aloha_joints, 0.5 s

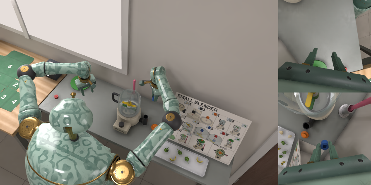R joints 119 24 -105 66 -108 109 -125, 617 -180 165, 1 0 -100, 77 64 1, 24. L joints 120 46 -105 106 134 -102 144, 497 217 123, 0 -1 -100, -81 58 -1, 48. Torso joints 252. Base. Camera -243 -409 1318, 58 22 -78, 42 -91 5
[2.103, 0.803, -1.838, 1.850, 2.337, -1.781, 2.509, 0.44, 2.081, 0.420, -1.824, 1.155, -1.885, 1.906, -2.184, 0.22, 0.252, 0.000, 0.000, 0.000]

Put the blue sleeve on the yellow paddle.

[2.103, 0.803, -1.838, 1.850, 2.337, -1.780, 2.509, 0.44, 2.230, 0.343, -1.739, 1.337, -1.838, 2.042, -1.867, 0.00, 0.252, 0.000, 0.000, 0.000]
